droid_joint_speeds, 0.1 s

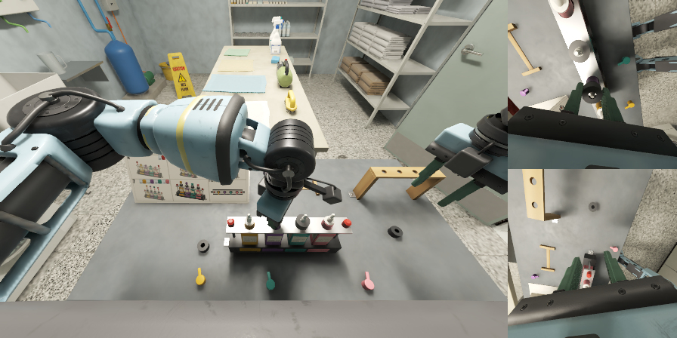R joints 135 77 -94 124 103 -100 114, 380 -363 1049, 0 0 -100, -91 -42 0, 42. L joints 119 6 -93 106 -86 86 158, 368 -55 959, 0 -1 -100, -85 53 0, 33. Torso joints 426. Base. Head 0 48. Camera 183 0 1333, 67 0 -74, 0 -100 0

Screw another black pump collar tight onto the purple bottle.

[-0.03, -0.01, -0.02, -0.01, -0.02, 0.03, -0.01, 0.62, -0.10, -0.01, -0.11, -0.02, -0.11, -0.09, -0.02, 1.00, 0.008, 0.000, 0.000, 0.00, 0.00, 0.00]
